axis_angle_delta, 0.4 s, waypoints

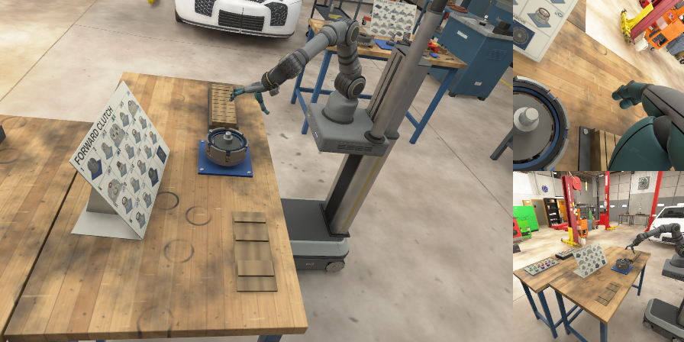R 509 234 1071, 0 1 -100, 87 -50 0, 81, tips 13 -31 89, 18 110 90, 3 110 91. Base. Camera 687 1273 1660, -19 -75 -63, -98 10 17

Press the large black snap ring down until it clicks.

position: -3.5 -1.8 1.6; rotation: -0.46 0.83 -0.33 0.5; thumb: 0.0 0.0 0.0; index: 0.0 0.0 0.0; middle: 0.0 0.0 0.0
